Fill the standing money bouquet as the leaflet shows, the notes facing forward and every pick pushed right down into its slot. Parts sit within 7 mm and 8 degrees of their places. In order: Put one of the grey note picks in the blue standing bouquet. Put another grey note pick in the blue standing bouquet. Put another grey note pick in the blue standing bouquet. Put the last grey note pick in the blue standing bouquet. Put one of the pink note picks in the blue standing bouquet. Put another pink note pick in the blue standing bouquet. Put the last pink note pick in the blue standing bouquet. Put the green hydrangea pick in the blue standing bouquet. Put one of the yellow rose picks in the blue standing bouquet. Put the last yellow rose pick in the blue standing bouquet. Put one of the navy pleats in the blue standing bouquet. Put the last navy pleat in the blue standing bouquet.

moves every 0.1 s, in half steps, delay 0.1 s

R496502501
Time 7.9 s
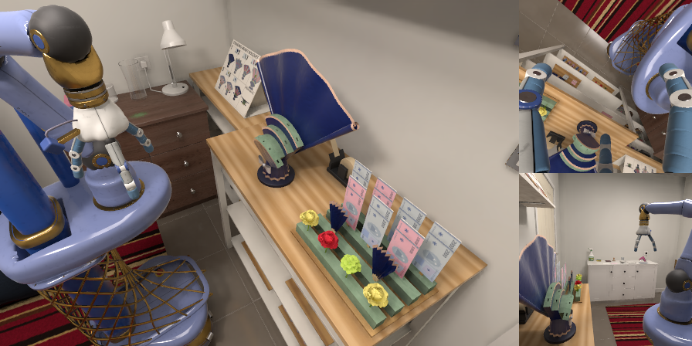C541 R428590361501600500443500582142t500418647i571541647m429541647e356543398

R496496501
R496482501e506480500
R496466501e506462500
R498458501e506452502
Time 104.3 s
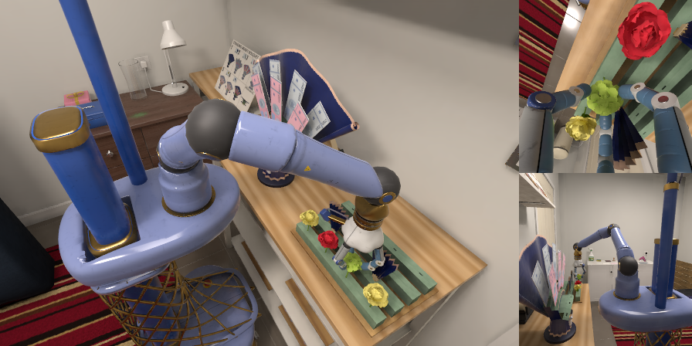C541 R554655350501600499589500545041t500470646i524514646m475515646e475559345

R496460499
R496462499
R497476497502500501500
R497492497
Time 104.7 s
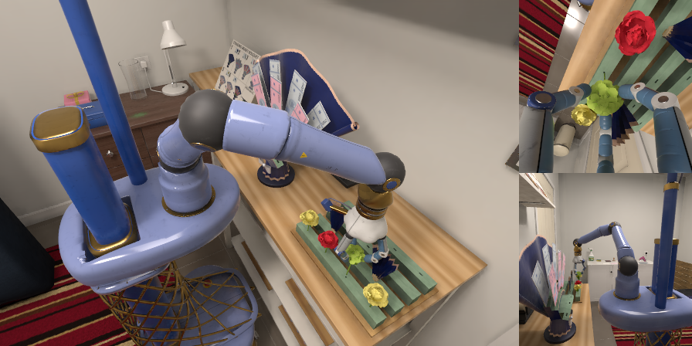C541 R554648350501600499589500545041t500470646i524514646m475515646e473556347

hold
hold
R484484504
R468468510
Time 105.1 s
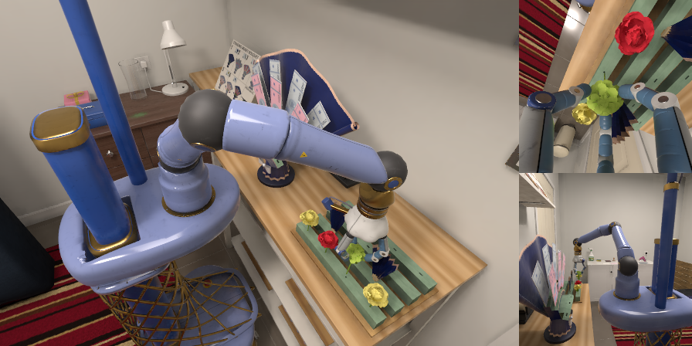C541 R554647350500600500589500545041t500470646i524514646m475515646e473556347

R444460524498500499500
R426464538
R417466552501500498500
R417468562501500496500m511492495e463450554
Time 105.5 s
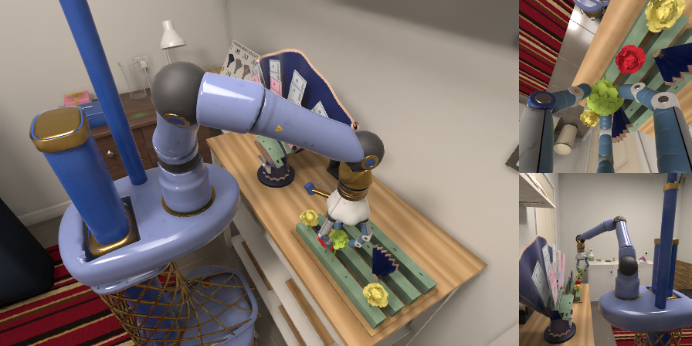C541 R542639357501600498589500545041t500470646i524514646m475515646e463547352

R422468572503500497500e464452563
R428466582505500495500e466460563
R435466588505500495500e468468558
R438466593505500495500e470476548
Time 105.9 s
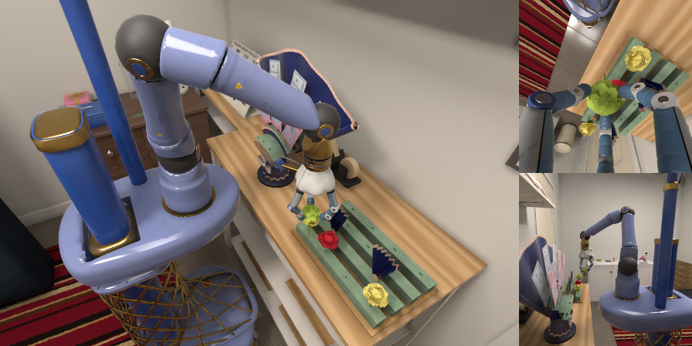C541 R528633373505600499589496545041t500470646i524514646m476514646e448535367

R443470594508498494500e476486537
R447472596508500494500
R448472592508502494500
R451474598508498494500
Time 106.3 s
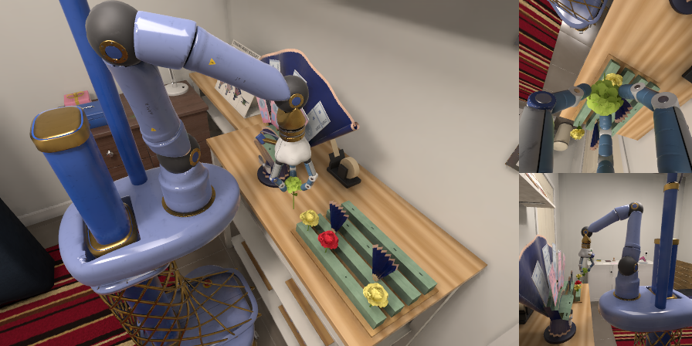C541 R520628390509600500589492545041t500470646i524514646m476514646e435531374

R452476601508498494500
R454476601508500494500
R454474601508500494500
R454474601508498492500e530486529
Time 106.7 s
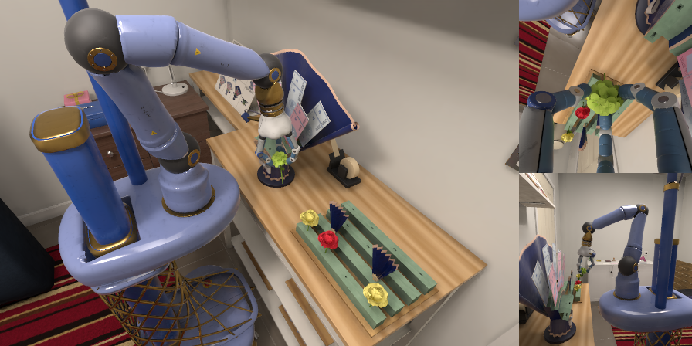C541 R511621414516599503588484544041t500470646i524514646m476514646e428533370

R454474601508498492500i490492495m510492495e536482535
R456474600508498494500e539478546
R456476602506498493500e541476557
R456476602506500493500
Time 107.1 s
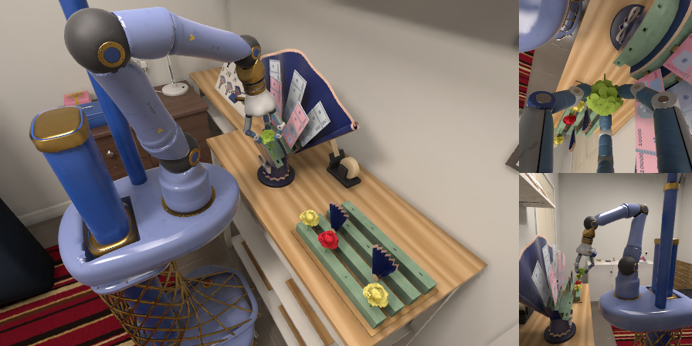C541 R504617432521598506587478544041t500470646i524514646m476514646e428533370

R458480594508500494500
R463484583508498494500
R472498565
R483510547504498499500
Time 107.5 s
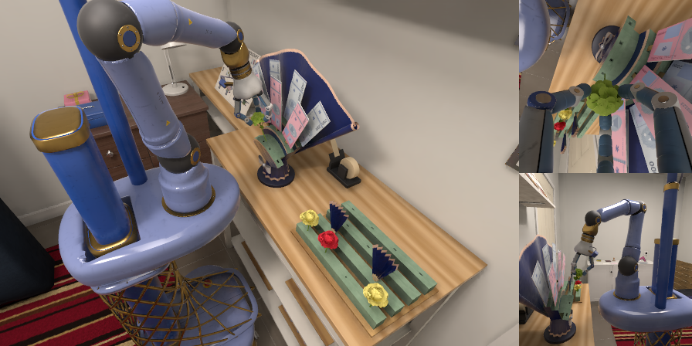C541 R496612453527596509586472543041t500470646i524514645m475514645e431531377

R491510527
hold
hold
hold
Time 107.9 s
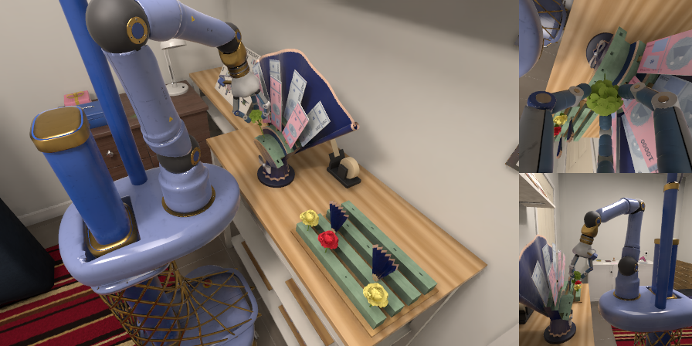C541 R495614458527596510585471543041t500470646i524514645m475514645e433529381

R491498495502500501500
R485498494
R487502494
R494510498
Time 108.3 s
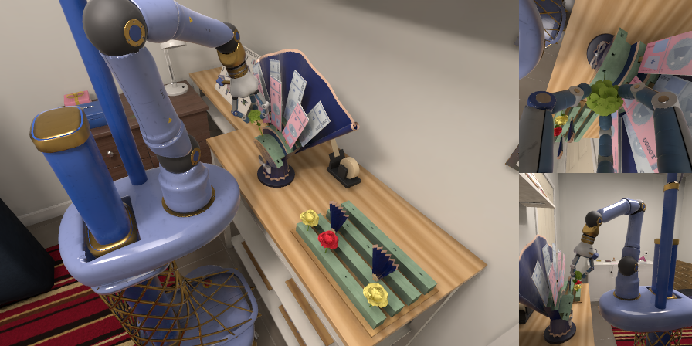C541 R494614457527596511585471543041t500470646i524514645m475514645e432530379

R499516502
R499518502
R501524502i491492496
R501528502
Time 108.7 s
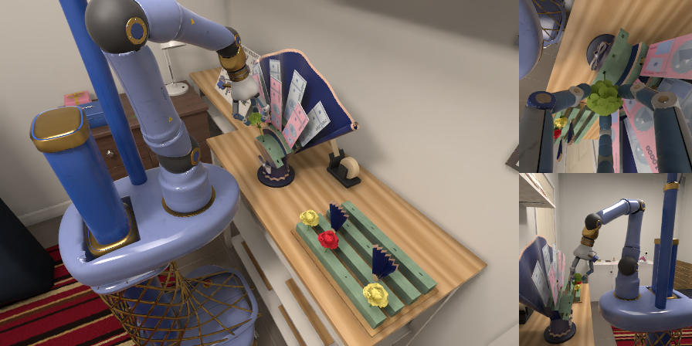C541 R494616458527596511585471543041t500470646i524514645m475514645e433529381

R503532505
R503532505
R501530502
R499524502
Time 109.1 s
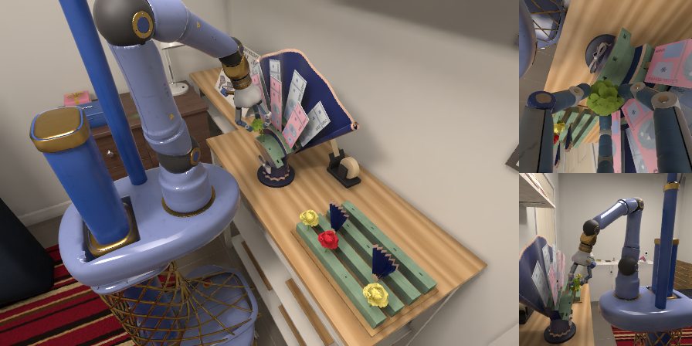C541 R496624459527596511586471543041t500470646i524513645m476514645e435528385

R498514499
Rm509491496
hold
hold
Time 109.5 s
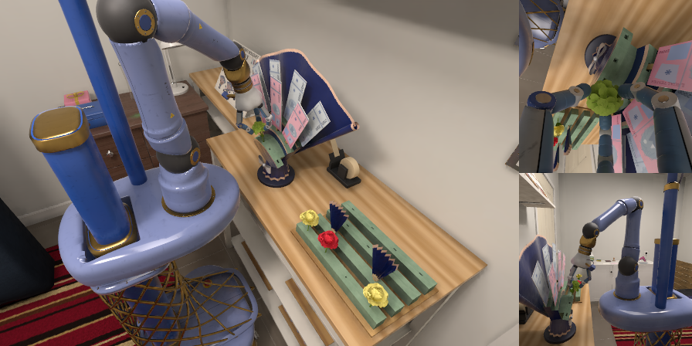C541 R497626459527596511586471543041t500470646i524513645m475514645e435528387

R494502500t500506498i495496498m505496498
Rt500501500i500500501m501500500
R494500500t500499500i501501500m499501500
R494498498t500499500i501501500m499501500
R494498498t500498500i502501500m498501500
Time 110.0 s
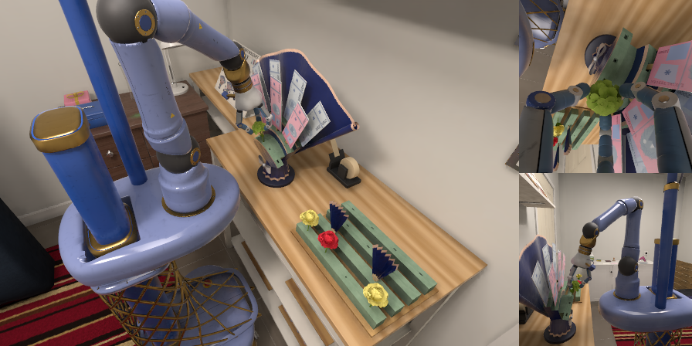C541 R496625459527596511586471543044t500468647i525514646m474515646e435528387

R494498498t500497500i502501500m498501500
R492496500t500492500i508505500m492504500
R492492500t500491500i510506501m491505501
R490486497
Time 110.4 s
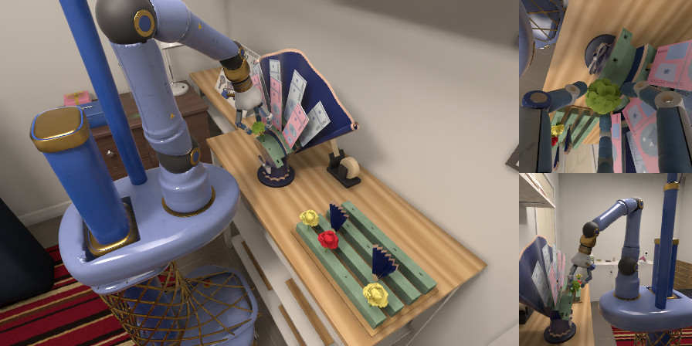C541 R496625459527596511585471543051t500465647i528516646m472516646e435528387

R489478495m495503501
R485466494
R484458491
R483462479499500502500
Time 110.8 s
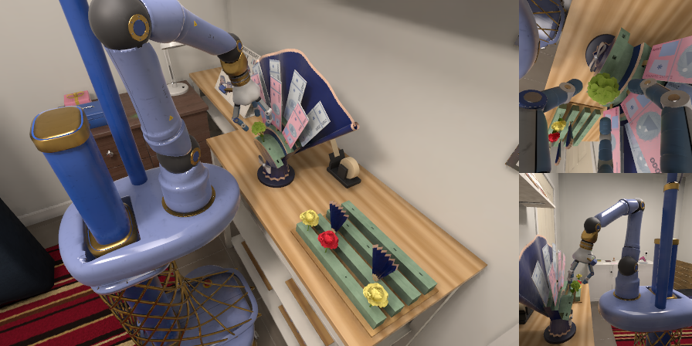C541 R495619458527596511585470543068t500458647i536521647m464521647e433529383

R487470465499500504500e510500494
R503482443498500506500
R522496425498500508500
R538512413497500510500
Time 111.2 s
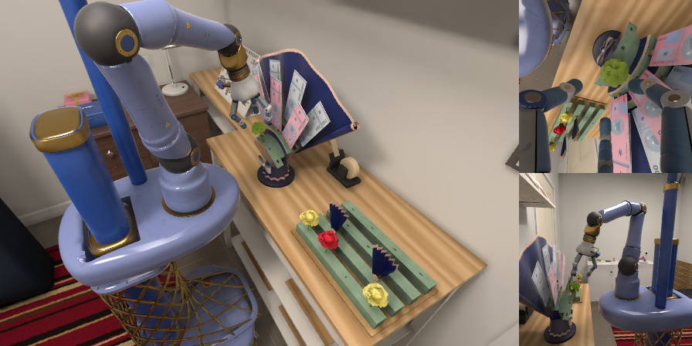C541 R495613449525596511586473543068t500458647i536521647m463521647e431532374

R546524407497500512500
R550538406495500511500
R551548410493500511500
R550554414493500511500e561470574
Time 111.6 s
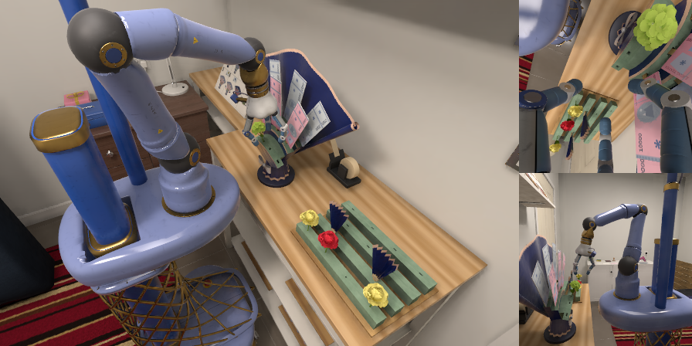C541 R505619430517598510588481544068t500458647i536521647m463521647e429533371

R548554416495500511500
R546554415495500511500
R543552416495500511500
R544544421494500509500e598480703
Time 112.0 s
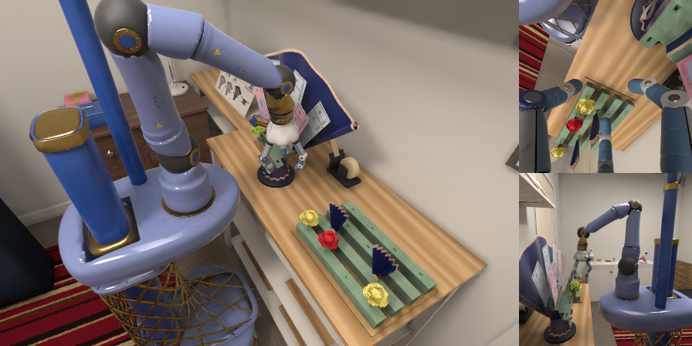C541 R516631413507599507589490545068t500458647i536521647m463521647e437530379

R551538420493502504500e617504735
R555550426493502504500e649538714
R558556431493500502500e659560649
R545558442495500505500
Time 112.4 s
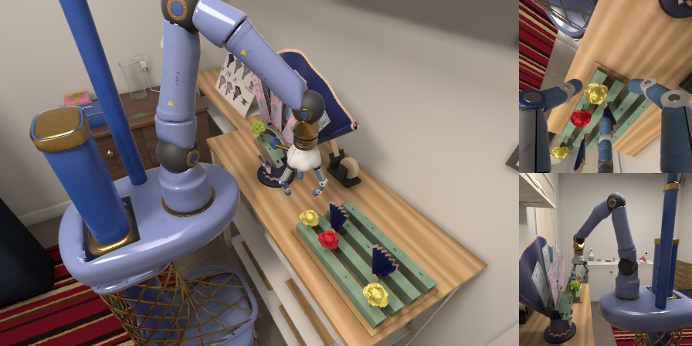C541 R527639398503600503589496545068t500458647i536521647m463521647e456529413

R528554458497500503500
R512536478
R502516492
hold
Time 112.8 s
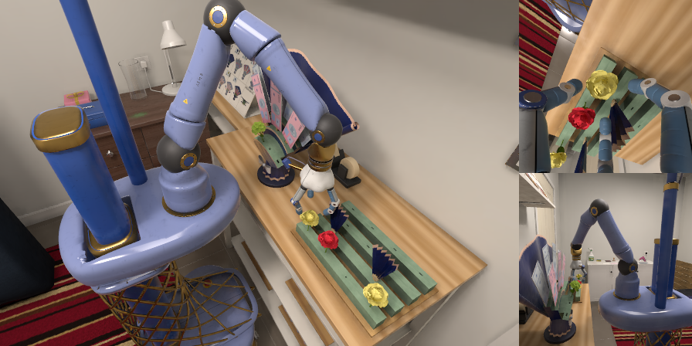C541 R534650389500600501589500545068t500458647i536521647m463521647e474537421

hold
R495516495t500502500i498499500m502499500
R494532490t500507500i493496500m507496500
R496540493498502499500t500512500i489494500m511494500
